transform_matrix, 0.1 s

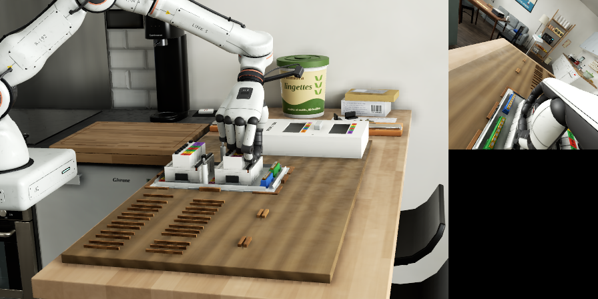R 674 110 61, 1 -3 -100, -7 -100 3, 3, tips 24 48 154, 26 79 156, 9 64 89, -14 61 79, -31 60 72. Base. Camera 1034 -1577 544, -24 94 -25, 97 24 -4
matrix: 0.997 -0.071 0.013 0.674 -0.070 -0.997 -0.027 0.110 0.015 0.026 -1.000 0.061; gripper: 0.003; thumb: 0.024 0.048 0.154; index: 0.026 0.079 0.156; middle: 0.009 0.064 0.089; ring: -0.014 0.061 0.079; little: -0.031 0.060 0.072
base: 0.000 0.000 0.000

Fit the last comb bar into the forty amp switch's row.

matrix: 0.997 -0.073 0.007 0.673 -0.072 -0.997 -0.015 0.110 0.008 0.015 -1.000 0.057; gripper: 0.000; thumb: 0.026 0.059 0.150; index: 0.028 0.069 0.151
